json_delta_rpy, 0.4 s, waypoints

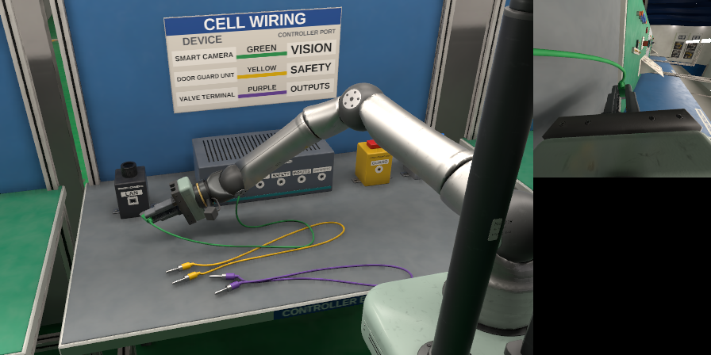R 536 579 879, 0 95 -32, -14 32 94, 11. Base. Camera -516 529 1558, 85 -19 -49, -23 -97 -1

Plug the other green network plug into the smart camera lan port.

{"arm": {"position": {"x": 29.0, "y": 27.5, "z": 8.2}, "rotation": {"roll": 12.0, "pitch": 8.4, "yaw": -22.0}, "grip": 0.00}, "base": {"forward": 0.0, "left": 0.1, "turn_left": 0.0}}
